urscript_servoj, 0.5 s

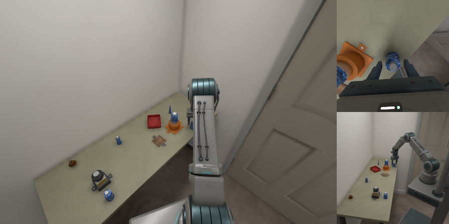R joints 21 57 -7 78 7 45 -10, 615 -265 51, 0 -2 -100, -34 -94 2, 61. Torso joints 530. Base. Camera 3 124 788, 71 -23 -67, -31 -95 0
servoj([0.3663, 1.0000, -0.1200, 1.3586, 0.1181, 0.7837, -0.1691])
rq_move(114)
set_torso([0.530])
set_base([0.000, 0.000, 0.0000])

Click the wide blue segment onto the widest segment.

servoj([0.3692, 1.0311, -0.1167, 1.3498, 0.1201, 0.7612, -0.1703])
rq_move(128)
set_base([0.000, 0.000, 0.0004])
